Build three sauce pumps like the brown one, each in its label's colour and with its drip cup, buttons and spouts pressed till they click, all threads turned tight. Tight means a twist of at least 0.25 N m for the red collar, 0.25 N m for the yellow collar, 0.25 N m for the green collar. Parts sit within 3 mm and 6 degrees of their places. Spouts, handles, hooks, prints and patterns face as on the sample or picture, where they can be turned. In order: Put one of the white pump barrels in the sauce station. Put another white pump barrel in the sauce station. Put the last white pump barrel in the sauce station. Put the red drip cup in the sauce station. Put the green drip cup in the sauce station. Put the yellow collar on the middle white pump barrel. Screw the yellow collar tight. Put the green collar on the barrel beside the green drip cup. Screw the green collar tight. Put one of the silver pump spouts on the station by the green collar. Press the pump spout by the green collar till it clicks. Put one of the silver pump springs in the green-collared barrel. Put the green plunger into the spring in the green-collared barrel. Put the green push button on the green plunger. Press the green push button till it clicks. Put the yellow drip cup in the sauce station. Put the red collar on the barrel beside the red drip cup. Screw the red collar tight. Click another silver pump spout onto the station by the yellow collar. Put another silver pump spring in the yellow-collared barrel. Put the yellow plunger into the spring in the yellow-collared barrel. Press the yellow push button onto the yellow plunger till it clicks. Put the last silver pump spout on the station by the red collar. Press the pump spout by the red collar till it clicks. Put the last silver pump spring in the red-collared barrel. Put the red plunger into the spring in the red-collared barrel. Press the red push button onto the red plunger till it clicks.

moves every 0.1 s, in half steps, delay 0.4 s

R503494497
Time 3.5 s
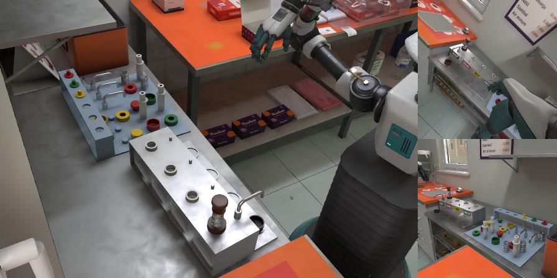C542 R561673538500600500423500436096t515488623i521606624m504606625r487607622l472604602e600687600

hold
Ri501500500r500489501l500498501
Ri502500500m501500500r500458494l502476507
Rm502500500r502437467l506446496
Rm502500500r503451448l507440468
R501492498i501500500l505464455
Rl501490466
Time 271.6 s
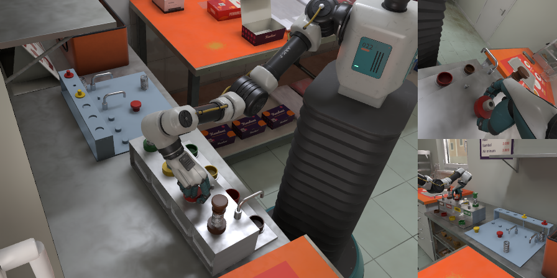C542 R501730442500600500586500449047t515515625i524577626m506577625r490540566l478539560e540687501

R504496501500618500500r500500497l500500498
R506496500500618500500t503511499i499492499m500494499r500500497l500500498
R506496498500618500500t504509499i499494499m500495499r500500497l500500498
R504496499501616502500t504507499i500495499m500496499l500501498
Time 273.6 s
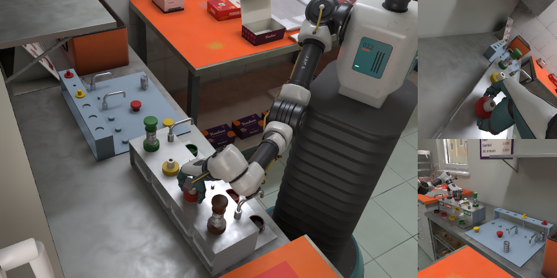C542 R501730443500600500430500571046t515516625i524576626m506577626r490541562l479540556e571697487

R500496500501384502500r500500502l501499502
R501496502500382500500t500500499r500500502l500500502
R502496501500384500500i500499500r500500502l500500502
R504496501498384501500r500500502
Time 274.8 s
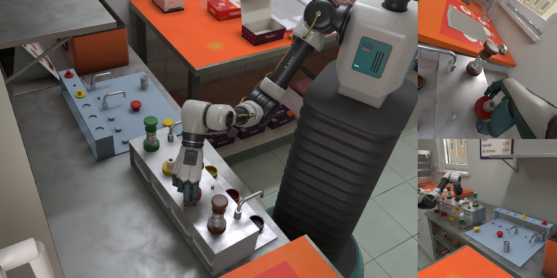C542 R501730443499600500506500400056t515511624i524582626m506583625r490540566l478539559e549706517

R504494501500422500500t500500501i500500501m500499500
R504494501500452500500t500504500i500498500m500498500
R504494501500482500500t501509498i500495499m500496499r500500497l501500498
Rt501515498i499492499m500493499
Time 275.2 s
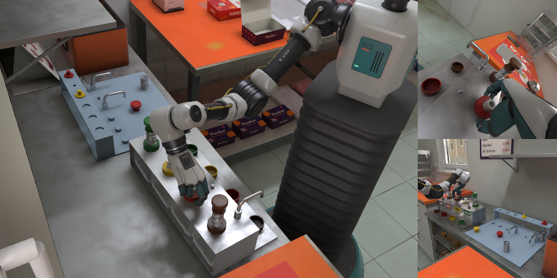C542 R501730443500600500572500431049t515515624i524578625m506579625r490540566l478539559e541691504

Rt501514498r500500497l501501497
Rt501514498i499492499m500493499r500500497
R504496501t501514498r500500497l501500498
R504496501501504502500t501513498m500494499r500500497l500500498
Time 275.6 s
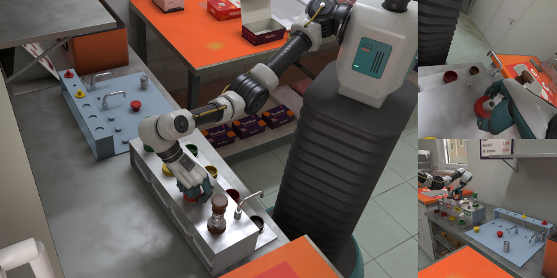C542 R501730443500600500589499455044t515518624i524576625m506576625r490540564l479539558e540684498

R502496501501530502500t501512498i499494499m500495499r500500497l500500498
R502496501500560500500t501510498m500496499l500500498
R503496503500580500500t500508499i500496500m500497500r500501498l500501498
R502498501500596500500
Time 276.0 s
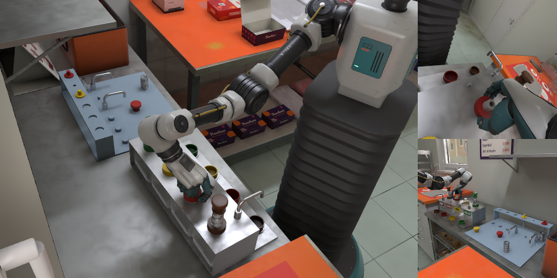C542 R501730443500600500589500454043t515518624i524576625m506576625r490540561l479540555e540684499

R504498501500608500500m500496499l500501499
R504498501500614500500t502508499r499501499l500501499
R504498501500616500500t502507499i499496499m500497499
R504498499500614500500t503506499i499497499r500501500l500500501
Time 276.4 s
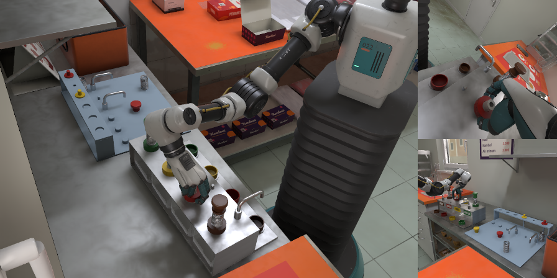C542 R501730443500600500562500421044t514517624i524576626m506576625r491541558l479540553e544699512

R504498499501616502500t503505499m500498499r500500501
R504496499501616502500t503508499i499496499m500496499
R504496499502616501500t503513498i499493499m500494499
R504496499502618499500t503515498r500501499l501500499
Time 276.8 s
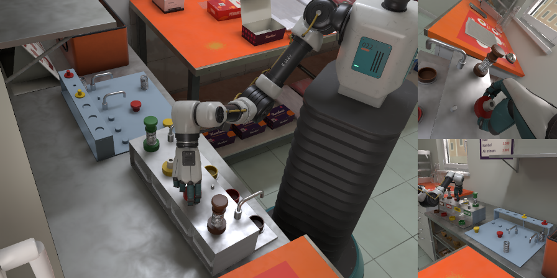C542 R501730443501600500487500401044t514517624i524576625m506576625r490542557l478542552e557711518

R504496499502618499500t503515498i499492499m500493499
R504496499502616501500r500501498
R503496497502614501500l500501499
R503496497502616499500t502512498i499494499m500495498
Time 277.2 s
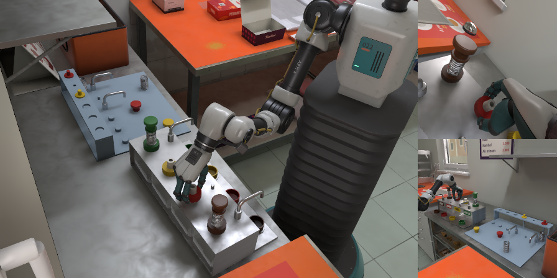C542 R501731443500600499419500441043t515517624i524576625m506576625r490542558l478541553e573714508

R503496497502616499500t502510499i499495500m500496499
R501496498504614499500t503509499i499496500m500497499
R502496499504596499500t503506500i499497500m500497500
R502496499502526499500t501502500i500499500m500499500
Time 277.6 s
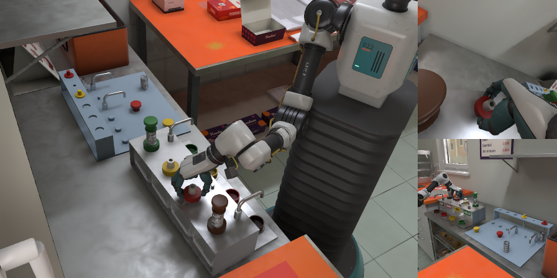C542 R501731443500600499402500518043t515518624i524575625m506576625r490543556l478542551e575706494

R502496499500448500500t501499500i500501500m500501500
R504496501501398498500t501497500i500503500m500503500
R505494505502384499500t499495500i500506500m500505500
R505494503501382502500t499495500m500505500r500498504l501498503
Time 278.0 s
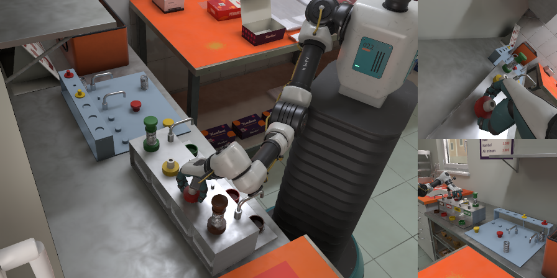C542 R501731443500600500437500578044t514517624i524576626m506576625r490543556l478542551e568694485

R502496501501384502500t500497500m500503500r500499504l500499503
R502496499500384500500r500500505l500499504
R502496499500386500500r500499505l500499502
R502496499500384500500r500500504l500499502
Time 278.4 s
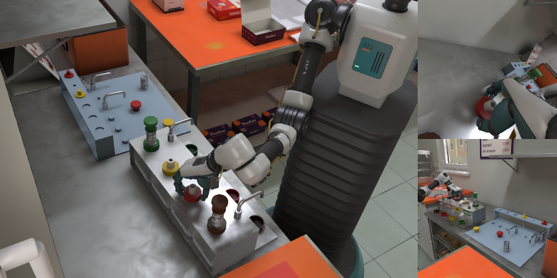C542 R501731443501600500402501521052t514513625i524580626m506581625r490543556l478542551e576708497

R504496499500384500500r500500502l500500502
R504496499498384499500r500500502l500500502
R504496501499386498500
R502494501499384498500l500500501
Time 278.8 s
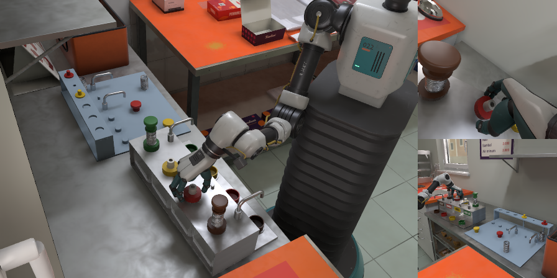C542 R501731443500600501418500443056t515511625i524582626m506582625r490541563l478540556e570714510

R502494501499382498500r500499501l501500501
R502494501499382498500
R502496499499384498500t500505500i500495500m500495500l501499501
R502494499499398498500l500499501
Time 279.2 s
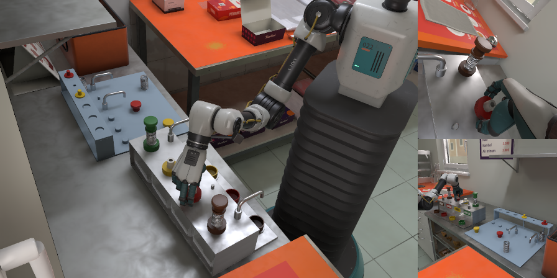C542 R501731443499600501484500401056t515511625i524582626m506582625r490541565l478540558e554710518

R502494501499412498500t500505500i500495500m500495500
R502494501500428500500t501500500i500499500m501500500
R504494501500478500500t500504500i500497500m500498500r500500499
R505494503501536502500t501510499i500495499m500496499r500500497l500501498
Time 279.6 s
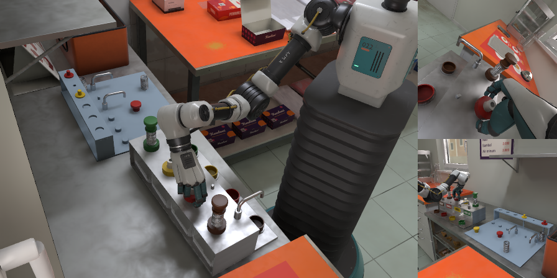C542 R501731443500600500561500421051t515513625i524579626m506580625r490540566l479539559e542695508

R504498505500574500500t501515498i499492499m500493499l501500497
R503498503500594500500m500495499r500500497l501501497
R504498501500608500500t504514498i499491499m500493499r500500497l501501498
R504498501500616500500t504511498i499492499m500494499r500500497l500500498
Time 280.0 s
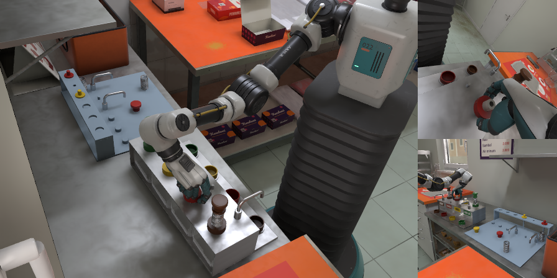C542 R501731442500600500582500443045t515516625i524576626m506577625r490540566l479539559e541690504

R506498500500616500500t504508499i499494499m500496499r500500497l500500498
R506498500500616500500t504506499i500495499m500497499r500500497l500500498
R504498499500618500500t504505500i500496500m500498500r500501498l500501498
R504498499500618500500t504504500l500501499
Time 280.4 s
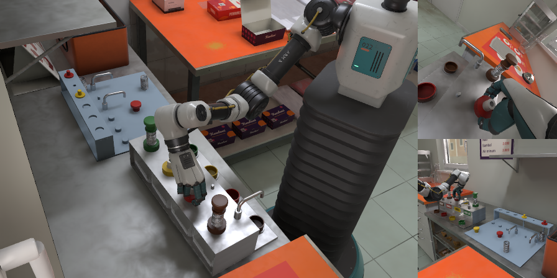C542 R501731443500600500530500404042t513518624i524576626m506575625r490540561l479540556e548706517

R506496498501620502500r499502501l500500501
R506498498501618502500i499497499m500499499
R506498498501616502500t503504499r500500502l500499502
R504498499502616501500t502503500m500499500r500500502
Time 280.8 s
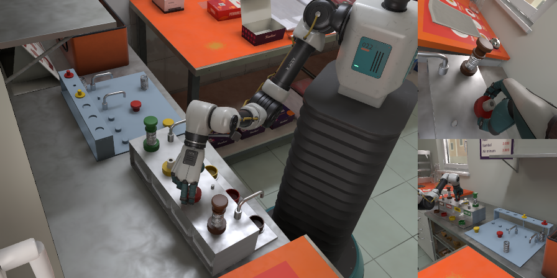C542 R501731443501600500451501413043t514517624i524575626m506575625r491540558l479541553e565714514

R503498497502618501500t503505500i500496500m500498500
R503496497501618502500t503510499i500494499m500496499
R503496497501616502500t503516498i499492499m500494499r500500498l501501498
R501496498500614500500t504514498
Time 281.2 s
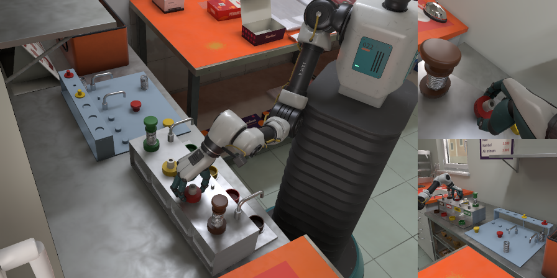C542 R501731443501600500403501476044t514517624i524576625m506576625r490541560l478540555e576711501

R501496498502602499500t503510498i499494499m500496499
R502496499502538501500t502504500i500498500m500498500r500500501l500500501
R502496499501458502500t500499500i500501500m500501500
R502496499498404501500t500497500i500503500m500503500l500499501
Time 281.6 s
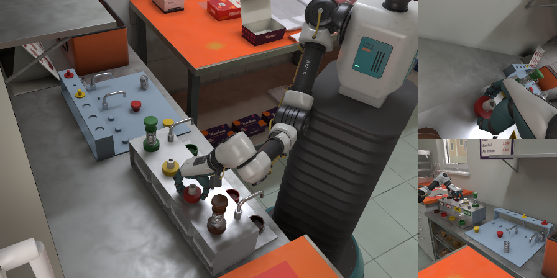C542 R501731443500600500416500554042t514517624i524575625m506575625r490541560l479540554e571699488

R502496501498386501500t500495500i500504500m500504500
R502494501501386502500t501495500i500505500m500505500r500500502l500500502
R502496501501384502500r500499503l500500502
R502496499501384502500t501499500r500498503
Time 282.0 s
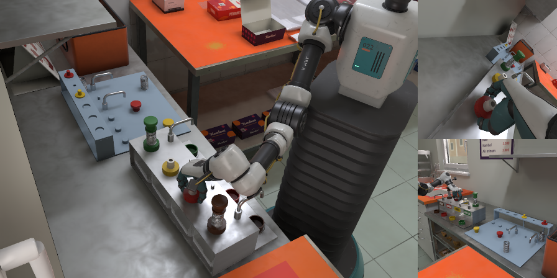C542 R501731443501600500415501552046t514516624i524578625m506577625r490541560l478540555e573701490

R502496499500384500500r500499503l500500502
R502496501500384500500
R502496501498382501500
R502496501498384501500r500500501l501500501
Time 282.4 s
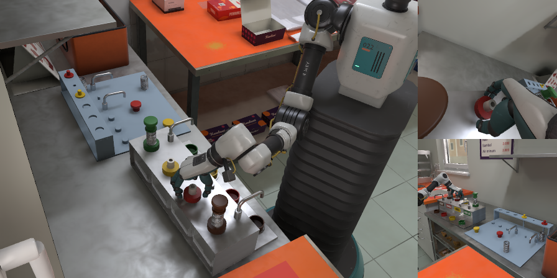C542 R501731443500600500401500484055t515511624i524582625m506582625r490541563l478540556e576712503

R502496501499386498500
R504496499499386498500
R502496499499386498500l500499501
R502496501499382498500
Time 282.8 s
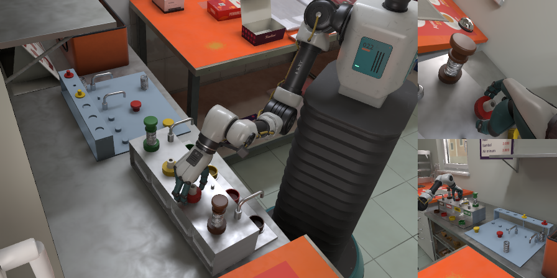C542 R501731443499600500444500417056t515511624i524582625m506582625r490540565l478540558e563714516

R502496501499384498500t500503500i500498500m500498500
R502494501499394498500t500505500i500495500m500495500
R502494501500410500500t500505500m500495500
R502494501500422500500t500504500i500495500m500495500
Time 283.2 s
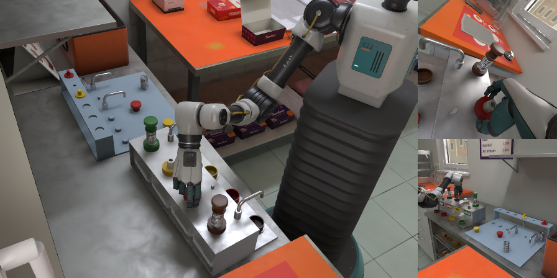C542 R501731443499600500521500402056t515511624i524582625m506582625r490540566l479539559e547704516

R504494501500444500500t500503500i500498500m500498500
R504494501500474500500t500508499i500496499m500497499r500501498l500500498
Rt501514498i500493499m500495498r500500497l501500497
Rm500495498r500500497
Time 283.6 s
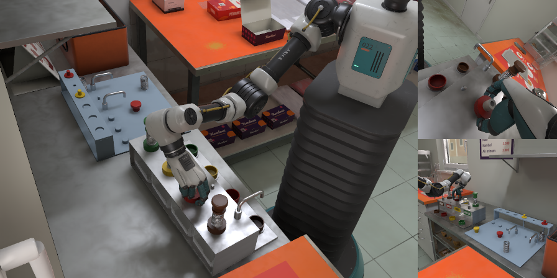C542 R501731443500600500579500439047t515516624i524578625m506577625r490540566l478539559e540688502

Rt501515498i499492499m500493499r500500497l501501497
R504496501501508502500r500500497
R502496501501536502500r500500497l500500498
R503496503500562500500t501512498i499494499m500495499r500500497l500500498
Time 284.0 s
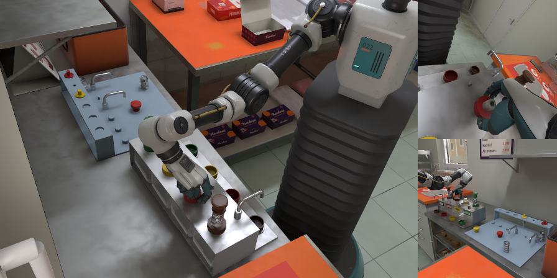C542 R501731443500600500589499455043t515518624i524577625m506576625r490540564l479539557e540684498

R503496503500580500500t501509498i500495499m500497499l500501498
R502498501500596500500t502506499i500497500r500501498l500501498
R504498501500608500500t502505500m500497500l500501499
R504496501500614500500t503507499i499496499m500497499r499502499
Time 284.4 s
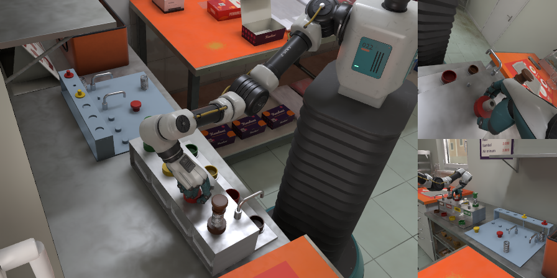C542 R501731443500600500581500441043t515518624i524576625m506575625r490540560l479540554e541691505

R504498501500616500500t503510499i499494499m500495499
R504498499500616500500t503509499m500495499r500501499l500501499
R504498499501616502500t503510499r500501499
R504498499501616502500
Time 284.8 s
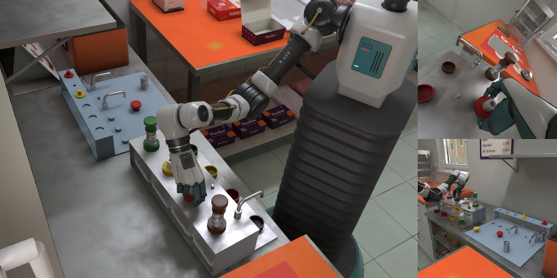C542 R501731443500600500525500403044t514517624i524577625m506576625r490541558l479541552e549706518

R504498499501616502500r500501499
R504498499502616501500t503509499i499495500m500496499
R504498499502616501500t503508499i499496500
R503498497502616501500t503507499m500497499
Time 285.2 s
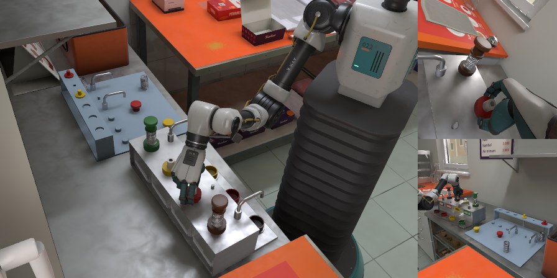C542 R501731443501600500447500415043t514518624i524576625m506576625r490543557l478542551e566714514

R503498497502616501500r500500501
R503498497502616499500t503507499r500499501l501499501
R503496497502614499500t503508499
R501496498502610499500t503510498i500495499m500496499
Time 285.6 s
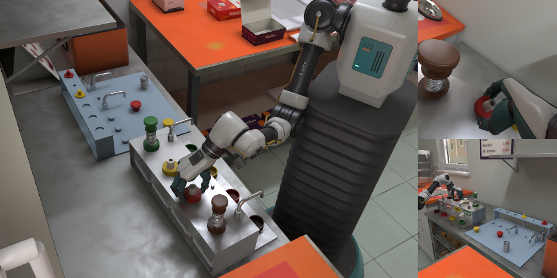C542 R501731443501600499402500481043t515517624i523577626m506575625r490543556l478542551e577711501

R502496499504594501500t503509499i500496499
R502496499502524499500t501503500i500499500m500499500
R502496499502448499500t501499500i500501500m500501500
R502496499500400500500t501496500i500503500m500503500
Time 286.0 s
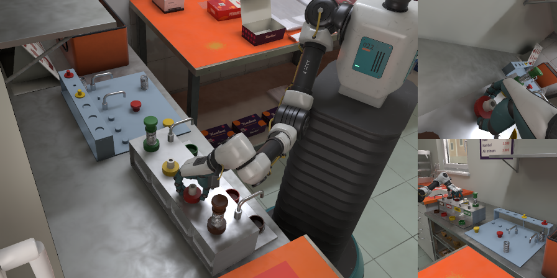C542 R501731443500600499418501557043t514517624i523576626m506576625r490542557l479541552e571698488

R504496501500386500500t500495500i500505500m500505500
R504494501501384502500t500495500i500505500m500505500r500500503l500500503
R502496501501384502500t500497500r500499504l500499503
R502496501501386502500t500499500
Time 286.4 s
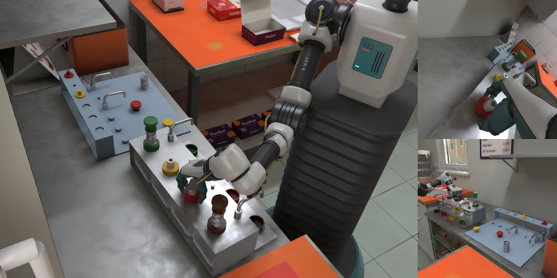C542 R501732443500600500420500559046t515516624i524577625m506577625r490542557l479541552e573701490

R502496501500384500500r500500502l501498503
R502496499500384500500m501500500r500500502l501498503
R502496499500384500500
R502496499500384500500r500500502l500500502
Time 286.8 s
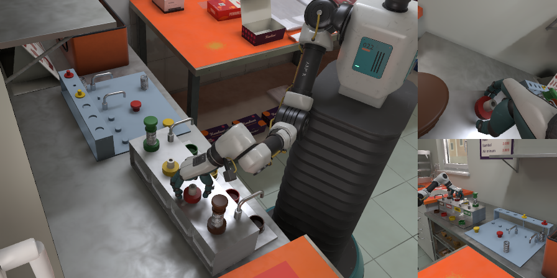C542 R501731443500600500404500473056t515511624i524582625m506582625r490541561l479540555e576712503

R504496501499384498500r500500502
R504496501499384498500
R502496501499382498500r500499502l500501501
R500496500499386498500
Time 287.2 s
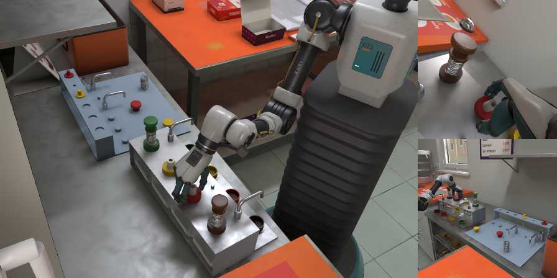C542 R501731443499600501445500416056t515511624i524582625m507582625r490541563l479538558e563713516

R500494500499386498500t500504500i500496500m500497500
R502494501499396498500t500505500i500495500m500495500
R504494501499412498500t500505500i500495500
R504496501500424500500t500504500i500496500m500496500
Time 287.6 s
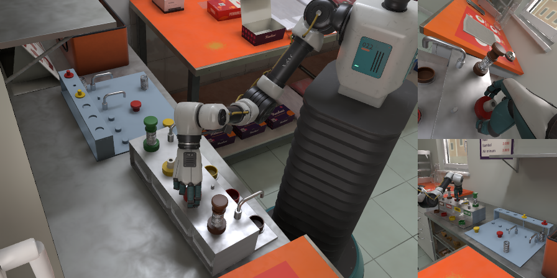C542 R501732443499600500523501403056t515511624i524582625m507582625r490541565l479539559e547704516

R504494501500470500500i500498500m500499500
R504494501500530500500t500509499i500496499m500497499r500500498l500500498
R504498505500568500500t501515498i499494499m499495499r500500497
R503496503500588500500l501500497
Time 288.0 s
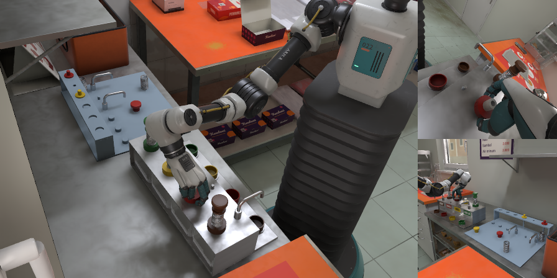C542 R501732443500600500580500440047t515516624i524578625m507578625r490540566l479539559e540688501

R504496501500604500500t504515498i499492499m500493499r500500497
R504496501500614500500t504514498r500500497l501501498
R506496498500618500500l500500498
R506498498500618500500t504513498r499500497l500500498
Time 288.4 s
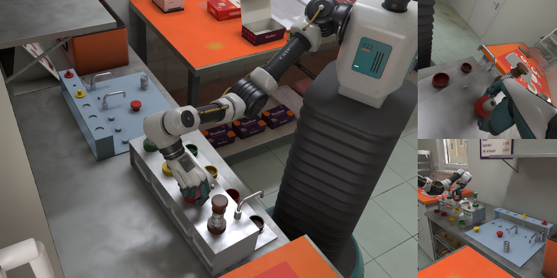C542 R501731443500600500566500425043t513518624i524576625m506576625r491540564l479539558e543697511

R504498499501618502500t504512498i499493499l500500498
R504496499501618502500t504511499i499495500m500496499r500501497l500501498
R504496499501618502500t503510499l500501498
R504498499501616502500t503509499r500501498l500501498
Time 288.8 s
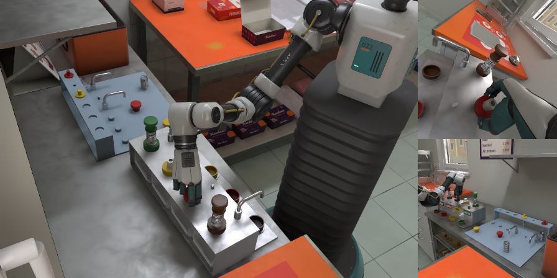C542 R501732443501600500493500400043t514517624i524576625m506576625r491540561l479540555e555711519

R504498499502616501500t503508499i500496499m500497499r499501499
R503498497502616501500t503507499r499502499
R503498497502616501500t502506499r500501500l500500501
R503496497501616502500t502509499r500501501
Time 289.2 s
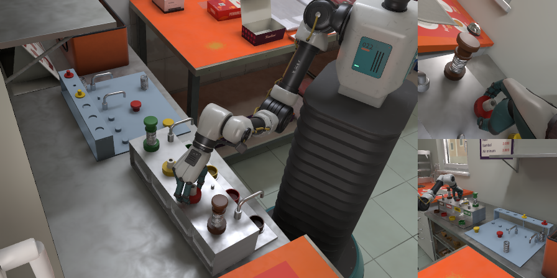C542 R501732443501600500423500437044t514517625i523576626m506576625r490541557l479541552e572714509

R503496497501616502500t503513498i499494499m500495499
R501496498502614499500t503515498i499493500m500494499r500501499l500500499
R502496499502610499500i499493499
R502494499502556499500t502506499i500497499m500497499r500500499l501500500
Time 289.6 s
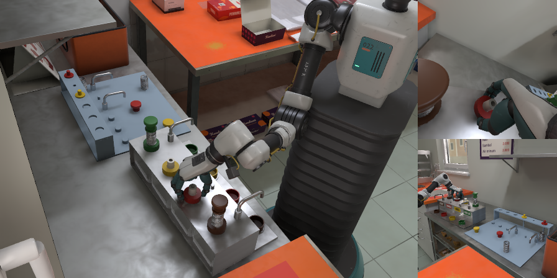C542 R501732443501600500401501512044t515517624i524576625m506576625r490542557l478541552e576707496

R502496499500474500500t500499500i500500499m500500499r500499501l500500501
R502496499500416500500t501497500i500503500m500502500
R505494503501396502500t500495500i500505500m500504500
R504494501501392502500t500495500i500505501m500505501r500500502l500500502
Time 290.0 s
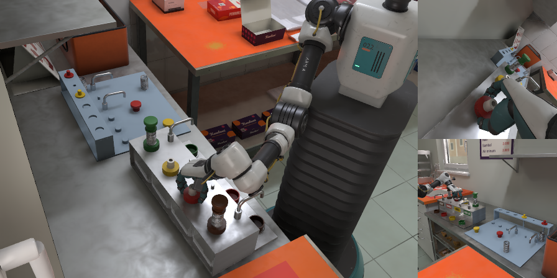C542 R501732443500600500436500577043t514518624i524576625m506576625r490543556l478541551e568693485

R502496501501394502500r500500504
R501498502501392502500t500499500r500499504l501498503
R501496502500394500500t500503500i500499500m500499500r500498506l501498505
R502496499500394500500t500506500i500495500m500495500r500498505l501499505
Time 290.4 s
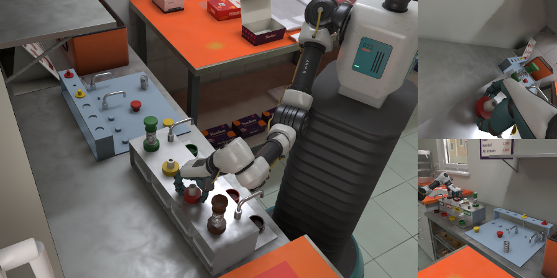C542 R501732443500600500406500533051t515513624i524580625m506579625r490542557l478541552e576706495

R502496499500396500500m500495500
R504498501500446500500t500504500i500495500m500495500
R502496501498526501500i500499500m500499500
R506498498499584498500t500508499i500498499m500498499r500501498l500500498
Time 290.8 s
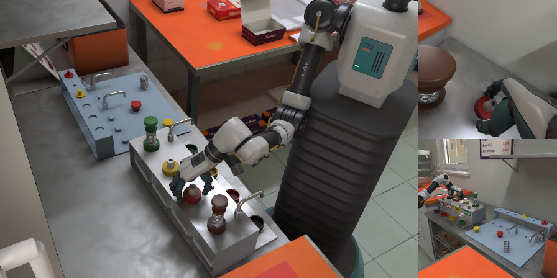C542 R501732443500600500409500459053t515513624i524581626m506581625r490540564l478539557e573714507

R505496496500604500500t501513498i499495499m500496498r500500497
R503496497500610500500t502513498i499494499m500495498r500500497l501500497
R502496499501608502500t504514498i499492499m500492499r500500497
R500496500502608501500t506514498r500500497l501501498
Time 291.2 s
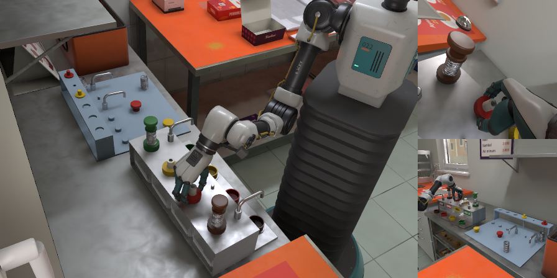C542 R501732443500600500417500444046t514516624i524577626m506577625r490540566l479539559e574714507

R502496501500496500500t509514498r500500497l501501498
Rt513514498m499492498r500500497l500500498
Rt514514498l500500498
Rt506515498i499492499m500495498r500501497l500500498
